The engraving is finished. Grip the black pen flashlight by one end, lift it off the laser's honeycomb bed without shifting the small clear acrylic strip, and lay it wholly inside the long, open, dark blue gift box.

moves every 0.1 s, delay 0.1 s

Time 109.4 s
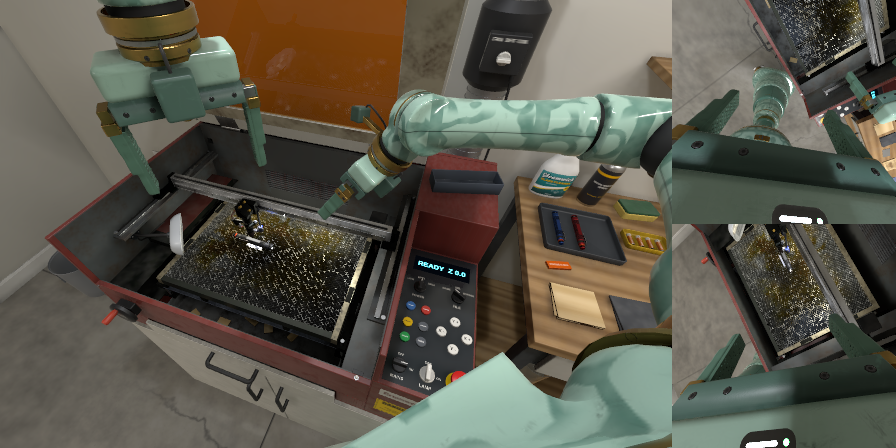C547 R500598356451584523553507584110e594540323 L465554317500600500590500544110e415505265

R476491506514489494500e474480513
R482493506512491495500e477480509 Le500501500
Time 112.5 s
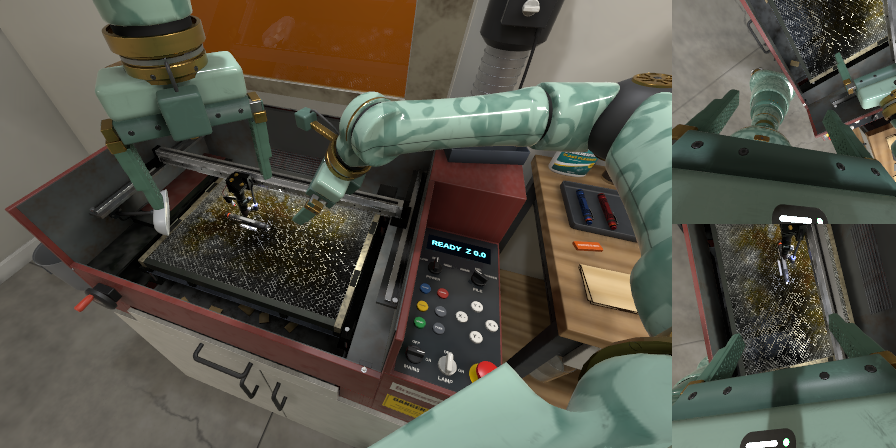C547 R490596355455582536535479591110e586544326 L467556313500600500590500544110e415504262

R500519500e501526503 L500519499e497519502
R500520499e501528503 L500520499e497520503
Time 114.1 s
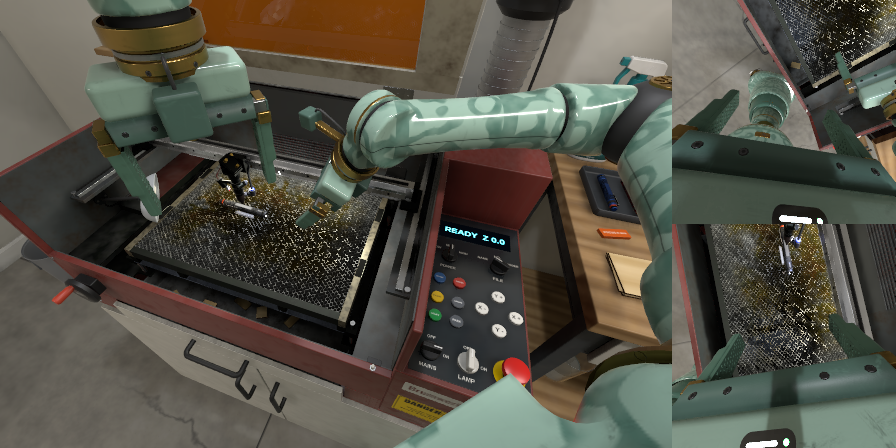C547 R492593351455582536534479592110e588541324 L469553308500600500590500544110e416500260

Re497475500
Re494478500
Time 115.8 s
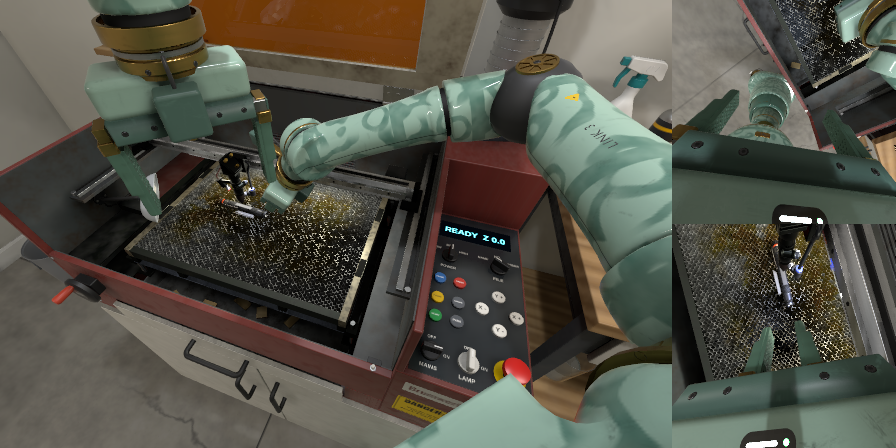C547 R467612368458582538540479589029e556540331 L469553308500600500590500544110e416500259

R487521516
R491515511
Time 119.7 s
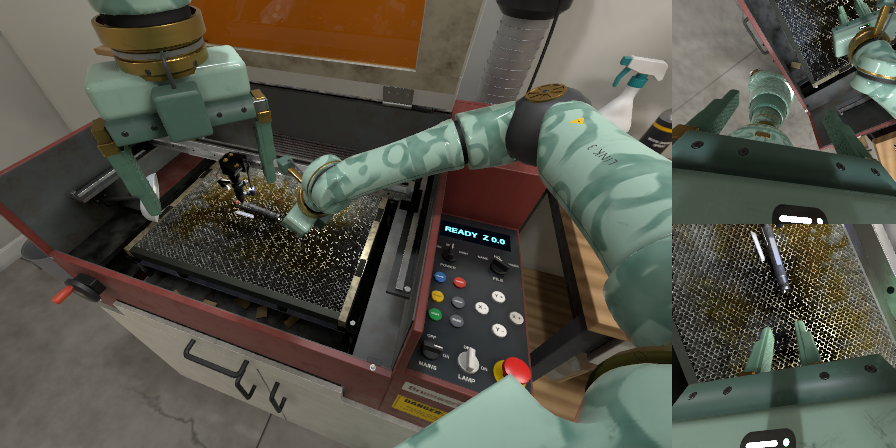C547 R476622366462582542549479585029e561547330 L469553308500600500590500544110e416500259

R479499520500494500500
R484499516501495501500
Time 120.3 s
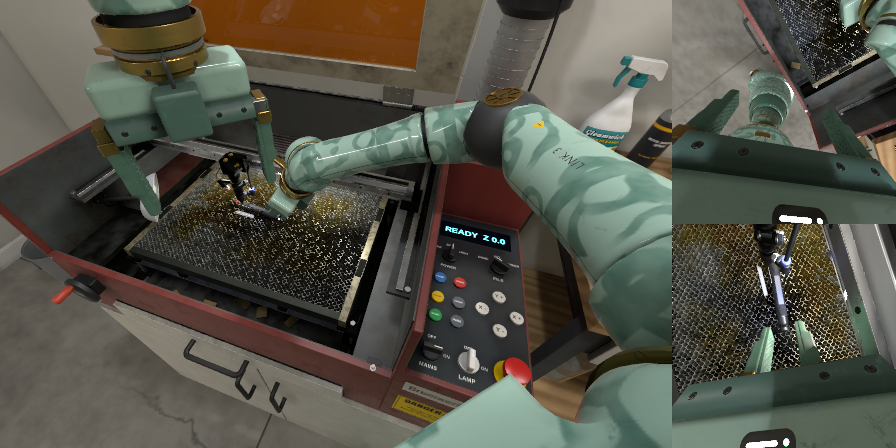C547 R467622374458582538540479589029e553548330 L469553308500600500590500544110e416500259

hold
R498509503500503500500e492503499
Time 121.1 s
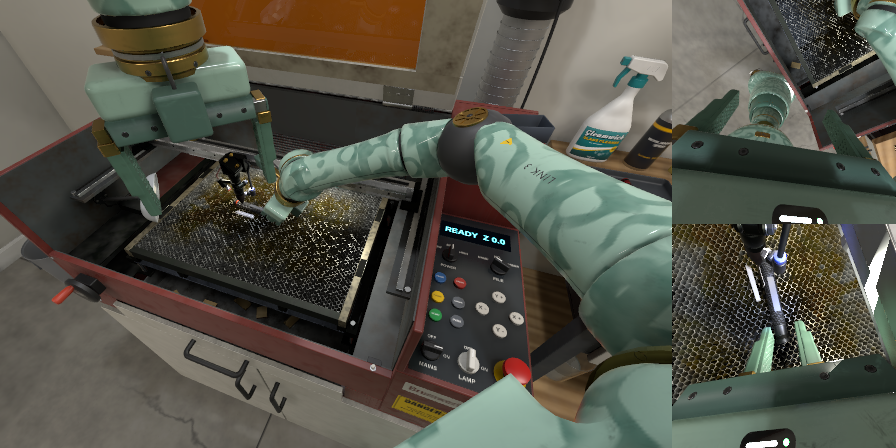C547 R464631378460582541546479587029e545553329 L469553308500600500590500544110e416500259

R499501500
hold
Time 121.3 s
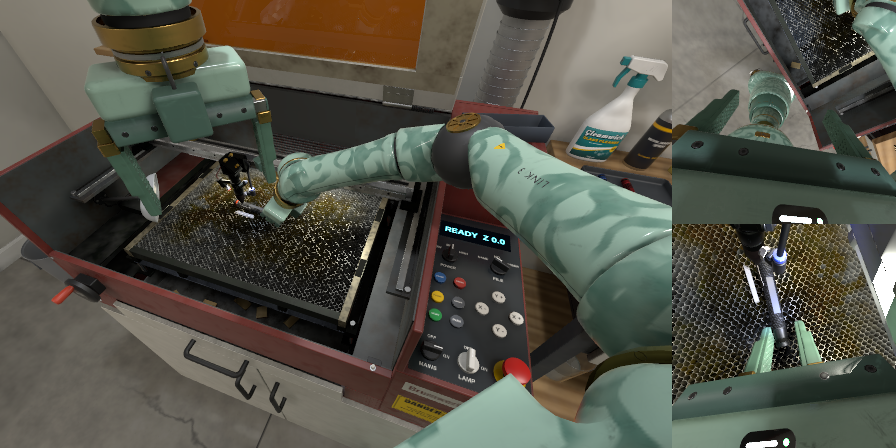C547 R464632379460582541546479586029e544554329 L469553308500600500590500544110e416500259

hold
R500500499500500500471
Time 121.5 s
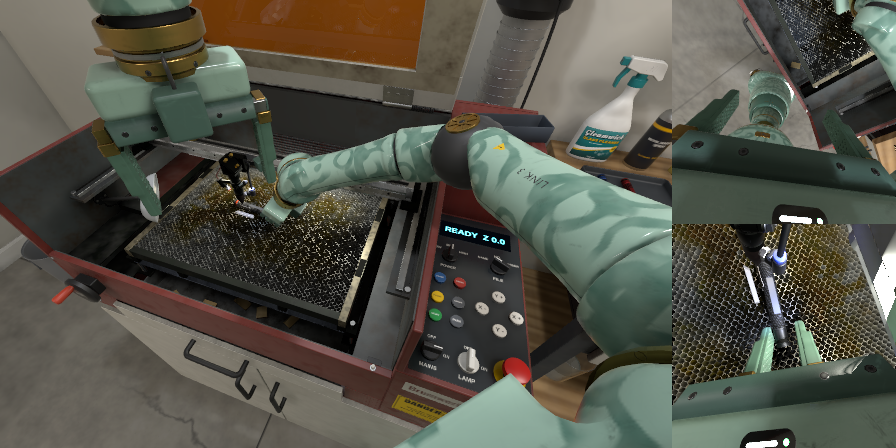C547 R463632379460582541546479586029e544554329 L469553308500600500590500544110e416500260

hold
hold
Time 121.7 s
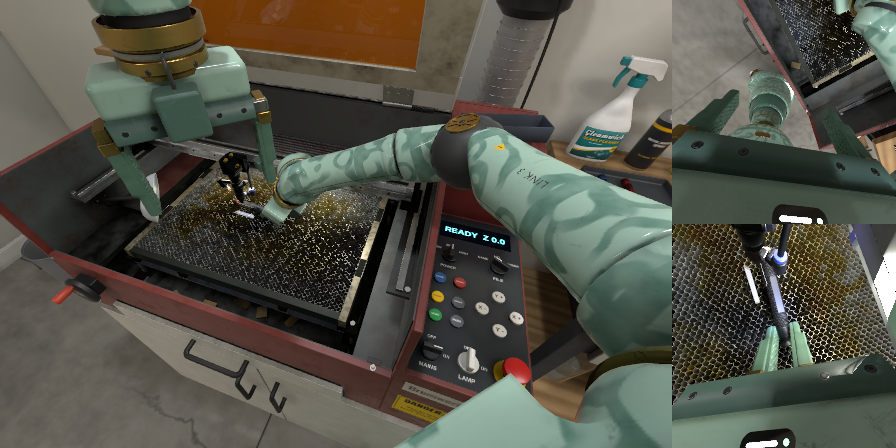C547 R463632379460582541546479586016e544555329 L469553308500600500590500544110e416500260

hold
hold
hold
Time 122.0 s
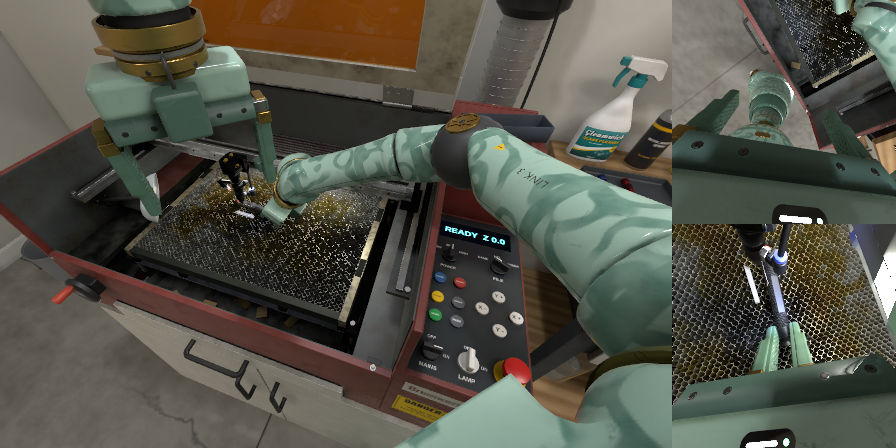C547 R463632379460582541546479586016e544555329 L469553308500600500590500544110e416500260

R504497498500502500500
R509495495500503500500
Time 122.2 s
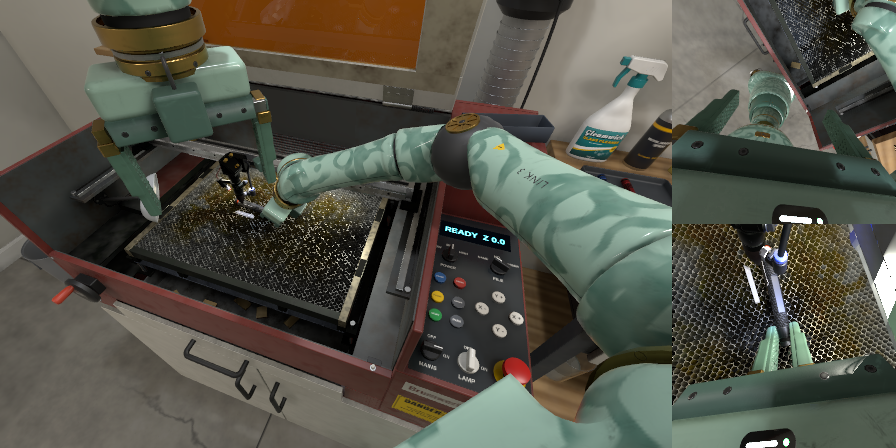C547 R464632378461582542547479586016e545554329 L469553308500600500590500544110e416500259

R517495491500505500500
R525497486500508500500
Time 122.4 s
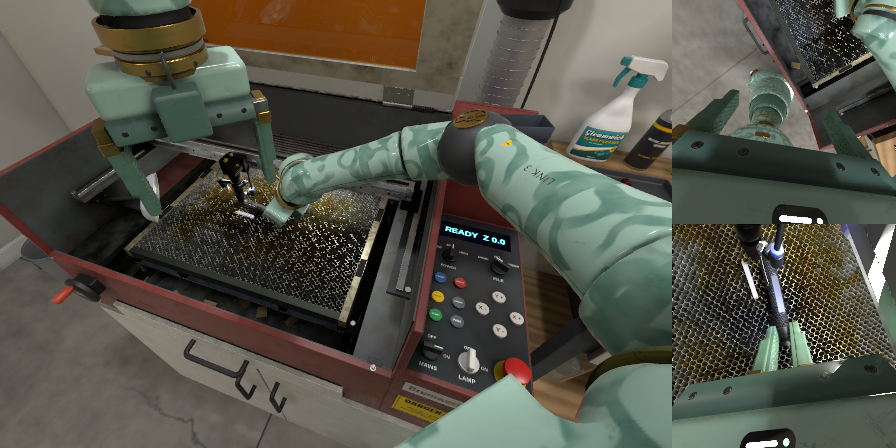C547 R468631377463582543550479584016e549553329 L469553308500600500590500544110e416500259

R531495479500507500500
R532491472499506500500e535490502
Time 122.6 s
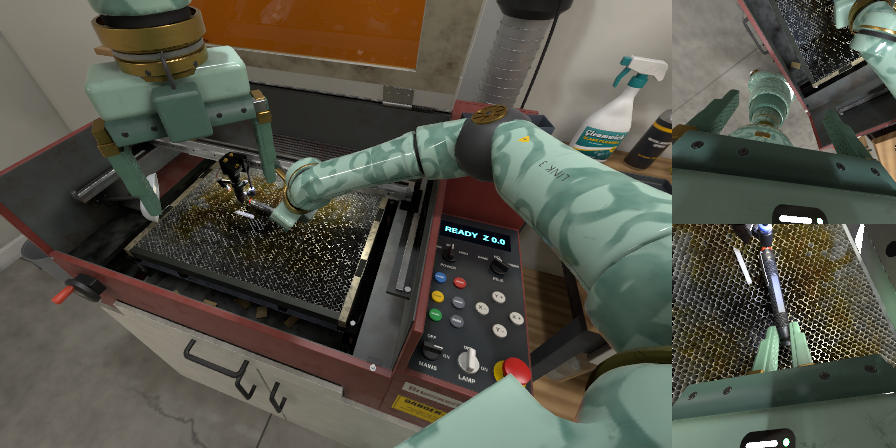C547 R474630372465582545555479581016e556552330 L469553308500600500590500544110e416500259

R526482466499506500500e530486501
R519473462500507500500e523484500
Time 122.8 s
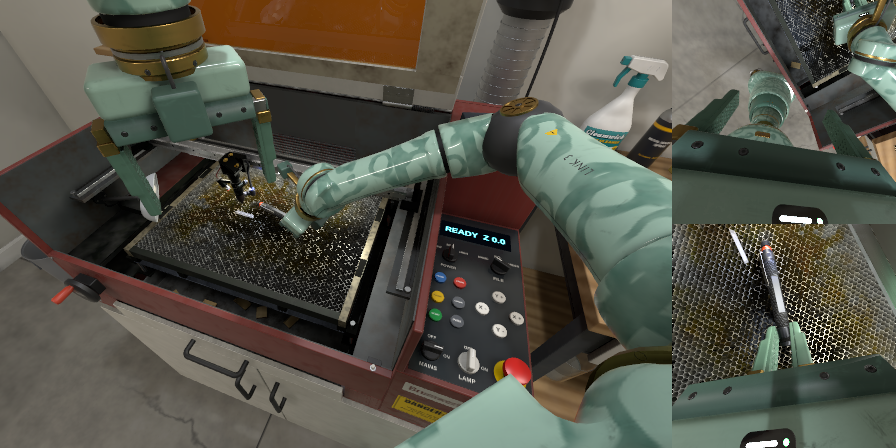C547 R479628367466582546558479579016e560550330 L469553308500600500590500544110e416500259

R516466464500506499500
R518463468499504499500
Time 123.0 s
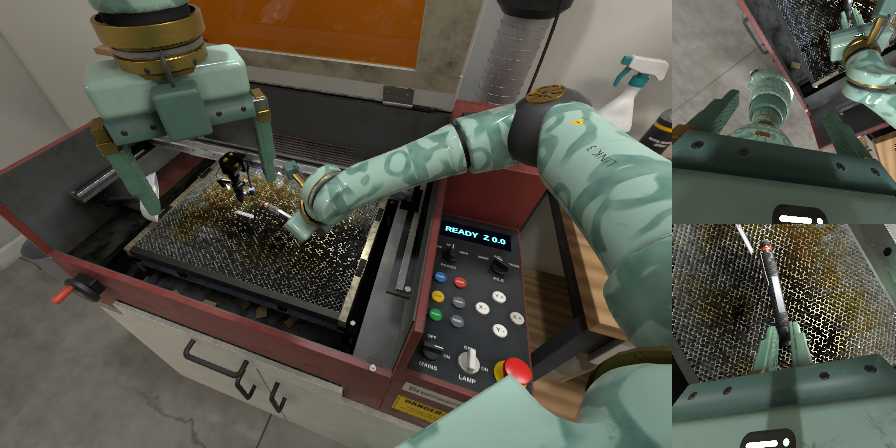C547 R484619357469582549562479575016e568545330 L469553308500600500590500544110e416500259

R521460475499501499500
R524458481500498499500
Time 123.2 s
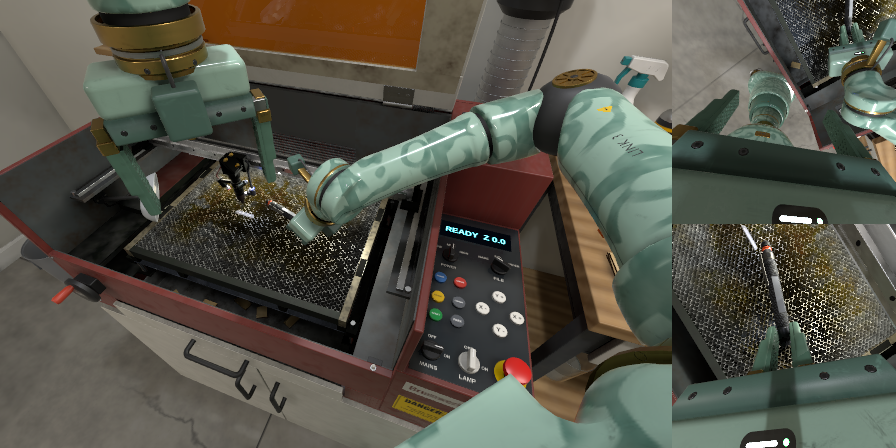C547 R488610352470582548563479575016e573540329 L469553308500600500590500544110e416500259

R525457486500496499500
R526456490500495499500
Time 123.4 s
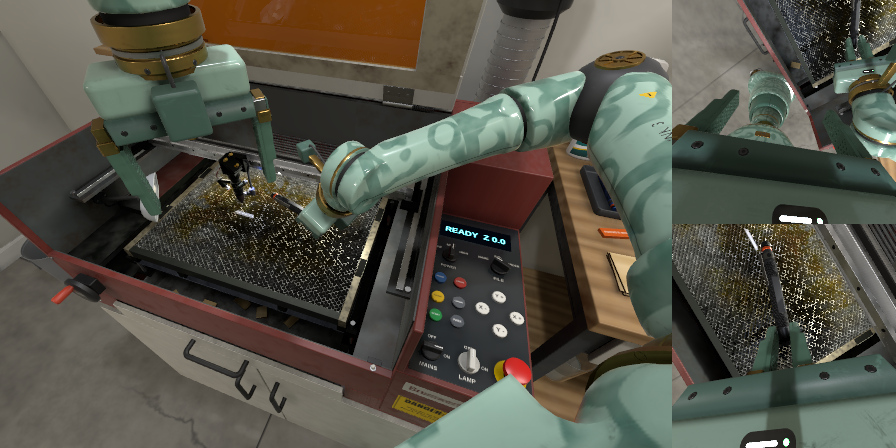C547 R494601348469582548561479576016e581535327 L469553308500600500590500544110e416500259

R527455492500495499500
R527455492500494499500
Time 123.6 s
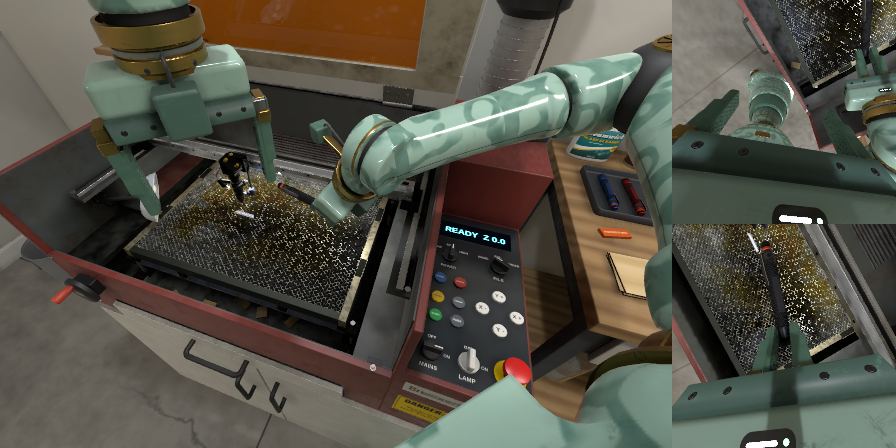C547 R500591347467582547558478579016e589531323 L469553308500600500590500544110e416500259

R528457493500494499500e535484477
R530459495500494499500
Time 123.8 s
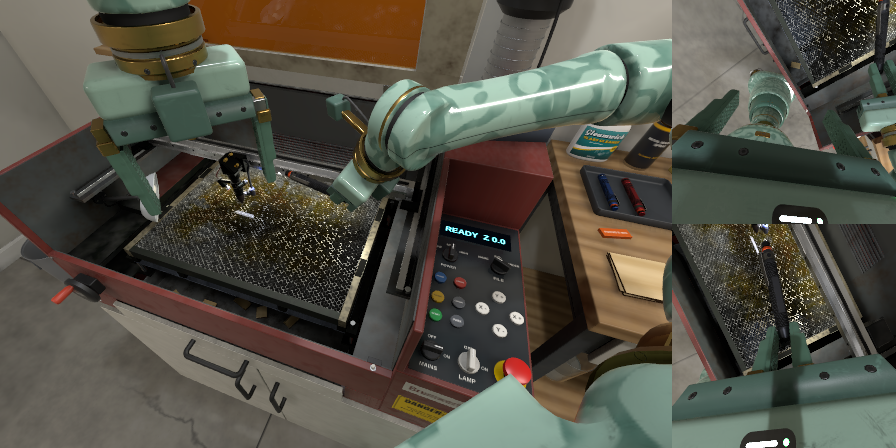C547 R506582345466582545554478581016e597528318 L469553308500600500590500544110e416500259

R534462498500494499500
R537466502500493499500
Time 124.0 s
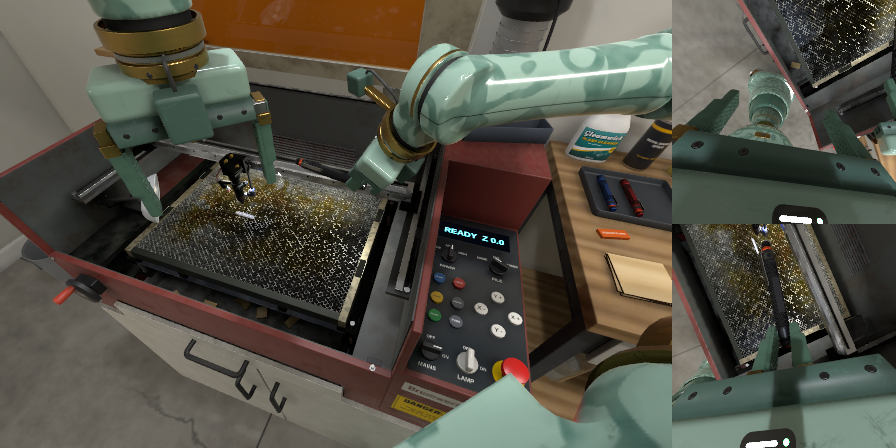C547 R514574345464583544550478584016e605528313 L469554308500600500590500544110e416500260

R541471507500493499500
R544476511500493499500
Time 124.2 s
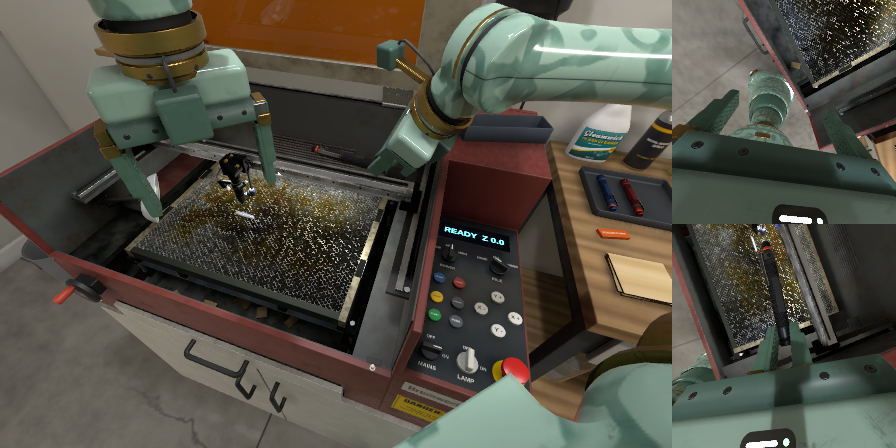C547 R523568346463583541545477586016e613530306 L469554308500600500590500544110e416500260

R545482515500493499500
R546487518501493499500
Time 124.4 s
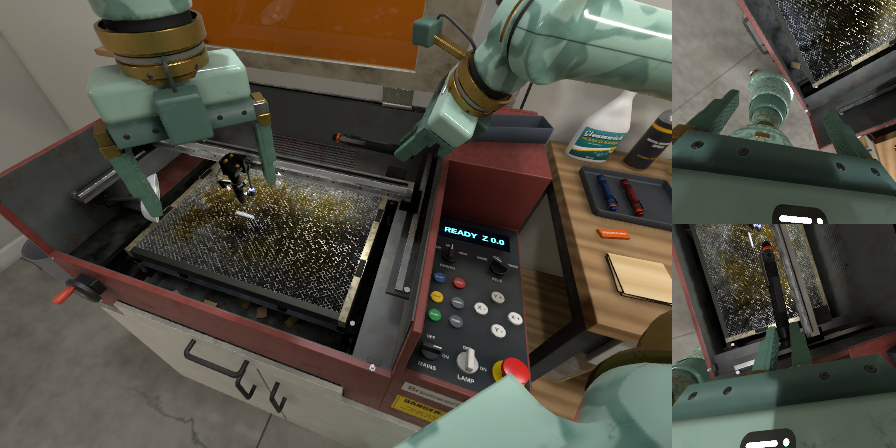C547 R533564349461583539541477589016e619533299 L469554308500600500590500544110e415500260

R547492520501493499500
R547495521500494499500
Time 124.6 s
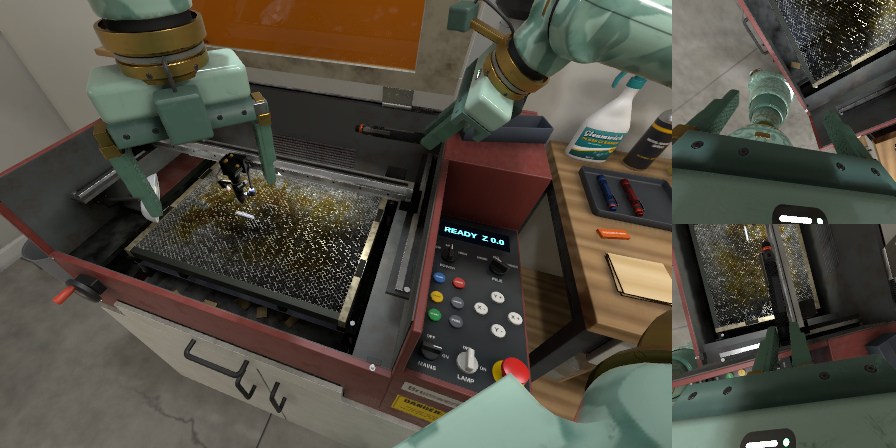C547 R543562354459583537535477591016e623537294 L469554308500600500590500544110e416500260

R546496521501494499500
R546496522501494500500e506510488
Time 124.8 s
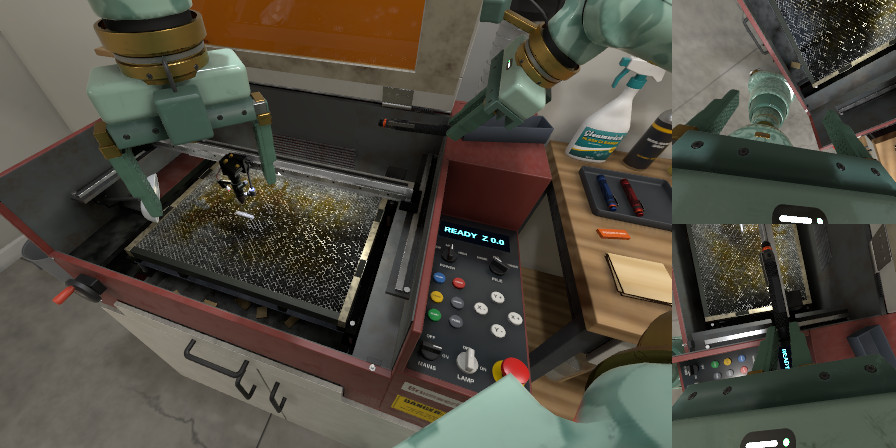C547 R553562358458584535531477592016e625539290 L469554308500600500590500544110e415500260

R547497522501494500500e504508492
R547497522501494499500e501504496
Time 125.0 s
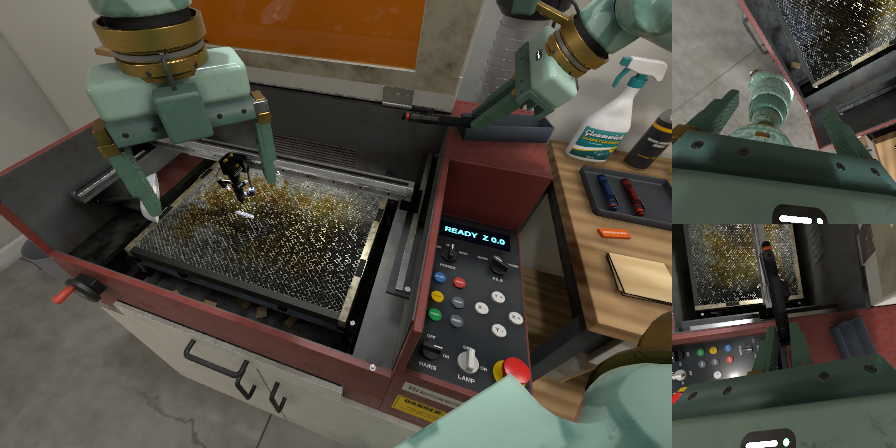C547 R564560363456584533526476594016e626540288 L469553308500600500590500544110e416500259

R546496521501494499500e499499500
R546496521501494499500e498497504
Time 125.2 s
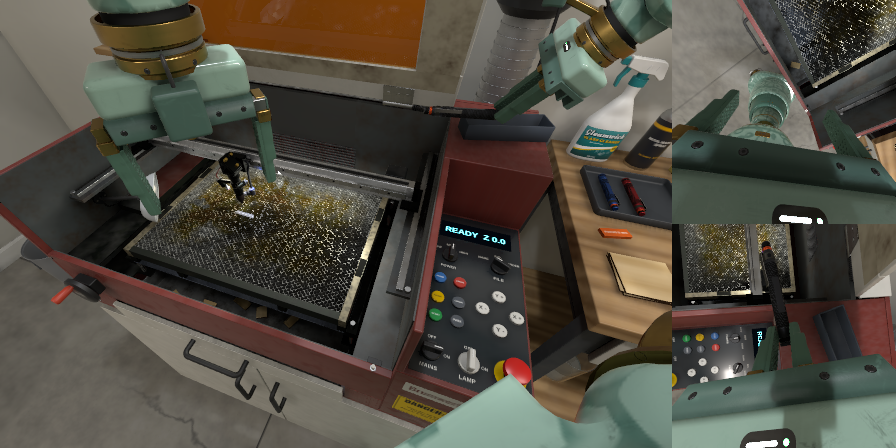C547 R572560366456584532522476595016e626540288 L469553308500600500590500544110e416500259

R547497522501494498500e496495508
R547497522501495498500
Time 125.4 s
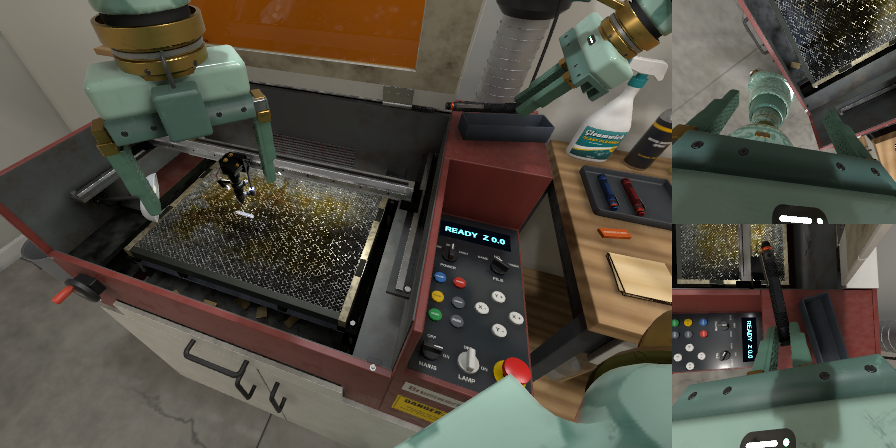C547 R585559372454584529516476596016e625539290 L469553308500600500590500544110e416500260

R547496522501495499500
R546496522501494499500
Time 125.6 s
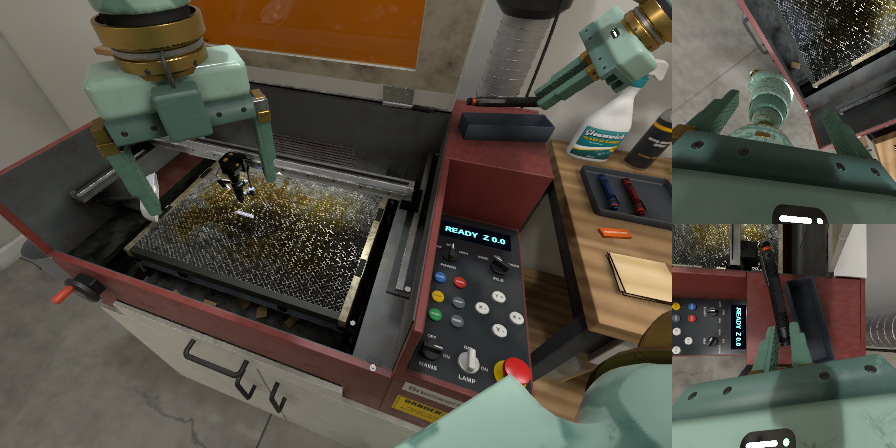C547 R596559377453584527512476596016e623536293 L469553308500600500590500544110e416500259

R543497521501495498500
R538497519501496498500e476481527
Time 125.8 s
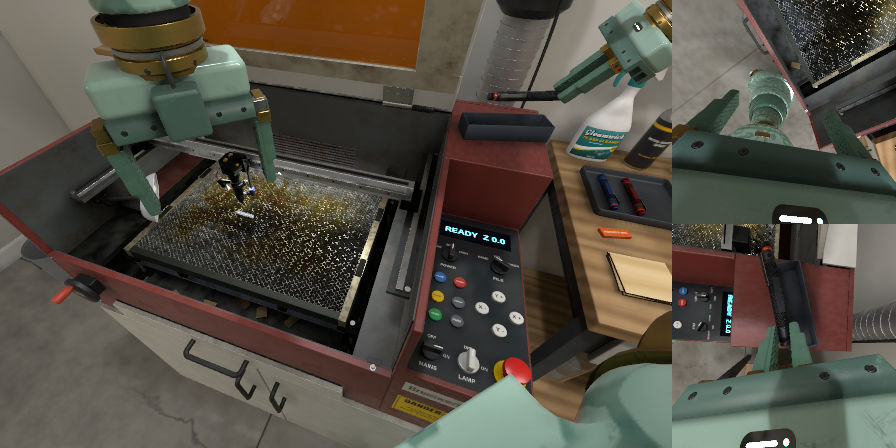C547 R605558381452584525507475597016e619533299 L469553308500600500590500544110e416500259

R529497515501497499500e474481526
R520497510501498499500
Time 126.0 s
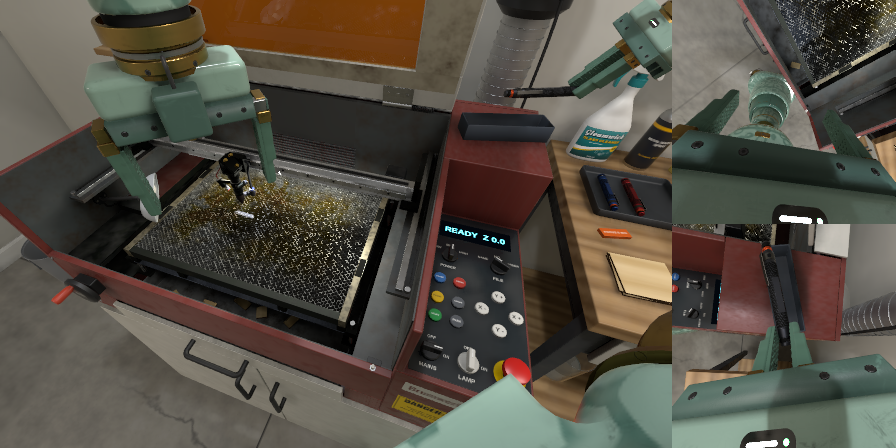C547 R612558384452584524504475597016e613529305 L469554308500600500590500544110e416500259

R510499505
hold
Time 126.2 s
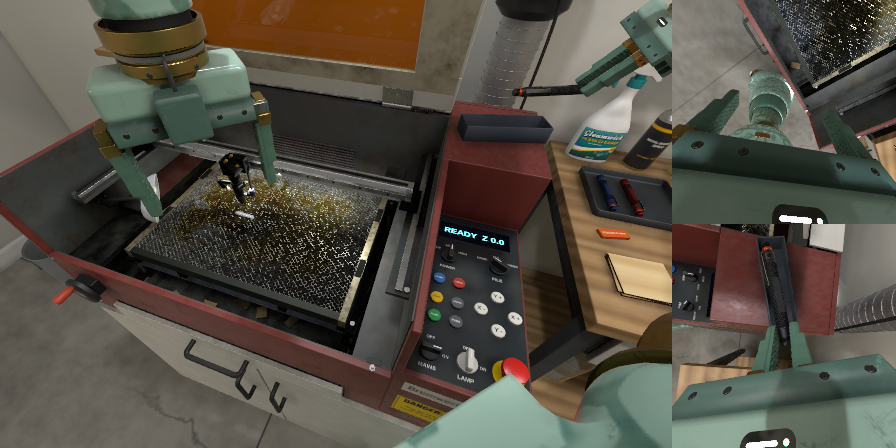C547 R615559386452584524503475597016e609527310 L469554308500600500590500544110e416500260

hold
hold
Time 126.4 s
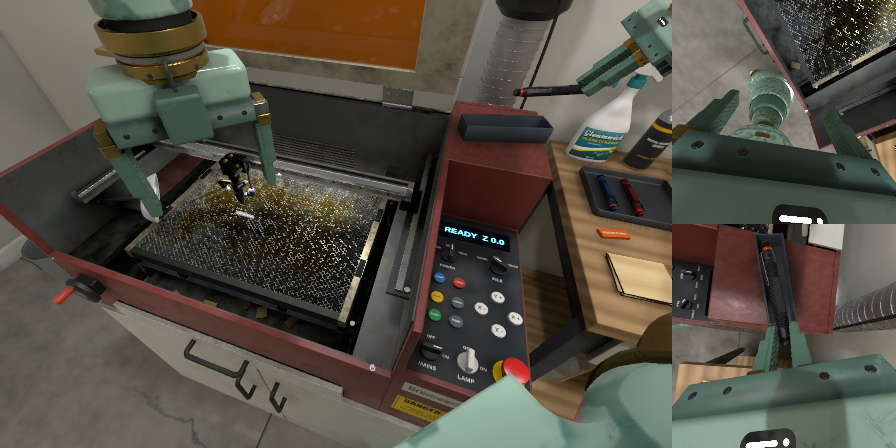C547 R615559386452585524503475597016e609527310 L469554308500600500590500544110e416500260

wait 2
R499499500
hold
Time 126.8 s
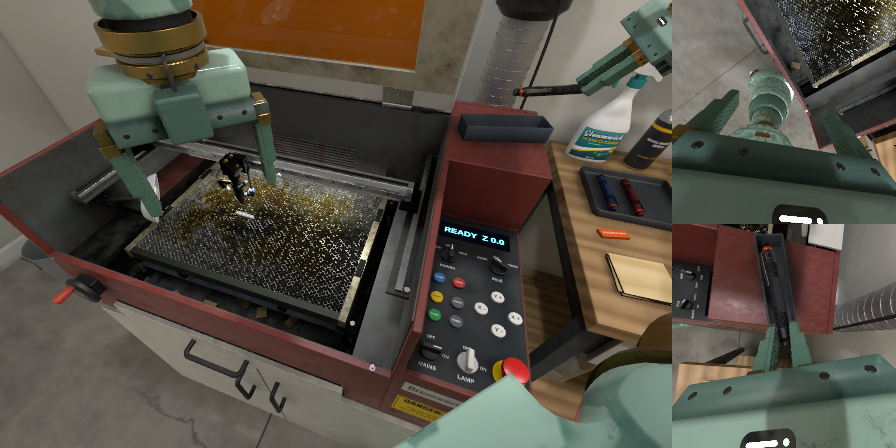C547 R615559386452585524503475597016e608527310 L469554308500600500590500544110e416500260

hold
R499499499
